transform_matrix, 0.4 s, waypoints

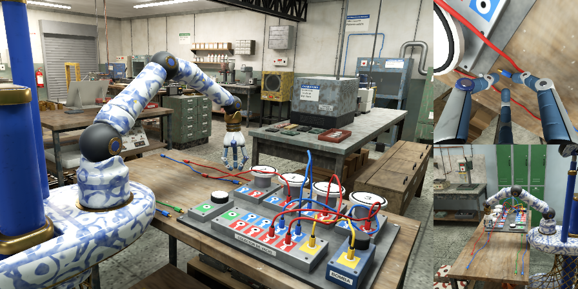R 608 -61 941, 1 -11 -99, -11 99 -11, 27, tips 0 -22 147, 18 10 146, -18 11 146. Base. Camera -369 -773 1363, 74 62 -26, 65 -76 3
matrix: -0.994 -0.105 0.005 0.608 -0.105 0.989 -0.108 -0.061 0.006 -0.108 -0.994 0.941; gripper: 0.027; thumb: 0.000 -0.022 0.147; index: 0.018 0.010 0.146; middle: -0.018 0.011 0.146
base: 0.000 0.000 0.000

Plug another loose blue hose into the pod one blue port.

matrix: -0.984 -0.176 0.021 0.613 -0.177 0.977 -0.115 -0.055 -0.001 -0.117 -0.993 0.900; gripper: 0.029; index: 0.020 0.011 0.147; middle: -0.019 0.012 0.147
